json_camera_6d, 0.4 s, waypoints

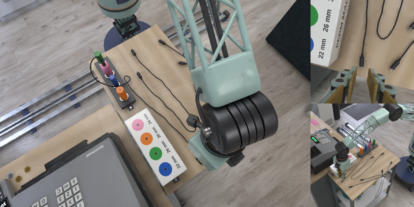R 171 169 586, 13 42 90, 77 -61 18, 27. Camera 705, -4 -33 -94
{"arm": {"position": [0.171, 0.169, 0.586], "rotation": [-0.627, -0.668, 0.400, 0.769, -0.614, 0.179], "gripper": 0.027}}

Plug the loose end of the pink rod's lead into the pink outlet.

{"arm": {"position": [0.158, 0.180, 0.651], "rotation": [-0.667, -0.634, 0.392, 0.734, -0.651, 0.194], "gripper": 0.027}}
